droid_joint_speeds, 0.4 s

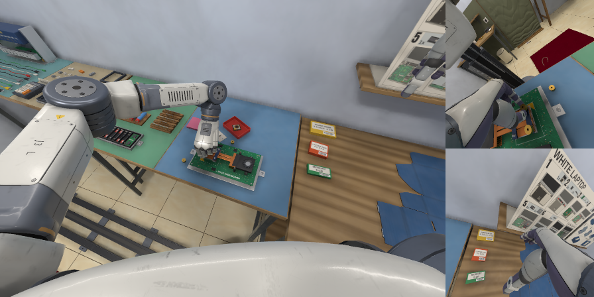R joints 139 82 -102 120 -105 114 -103, 409 -451 366, 0 0 -100, 62 -79 0, 96, tips 15 -12 123, 21 106 124, 4 106 125, -13 107 122, -28 104 102. L joints 88 8 -106 71 119 -100 -137, 474 29 59, 1 -2 -100, 95 -32 1, 2, tips 15 -36 123, 16 -59 126, 7 -45 62, -10 -43 56, -22 -42 51. Torso joints 681. Base. Head -5 54. Camera 122 -8 563, 59 -5 -81, -9 -100 0

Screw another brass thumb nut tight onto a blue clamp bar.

[0.00, -0.01, 0.00, -0.02, 0.00, 0.00, -0.01, 0.00, 0.000, 0.000, 0.000, 0.000, 0.000, 0.000, 0.000, 0.000, 0.000, 0.000, 0.000, 0.000, 0.000, 0.000, 0.000, 0.12, -0.16, -0.14, 0.24, -0.44, -0.15, -0.91, 1.00, -0.014, 0.022, 0.006, -0.005, -0.027, 0.010, 0.000, 0.000, 0.000, 0.000, 0.000, 0.000, 0.000, 0.000, 0.000, -0.005, 0.000, 0.000, 0.002, 0.00, 0.00]
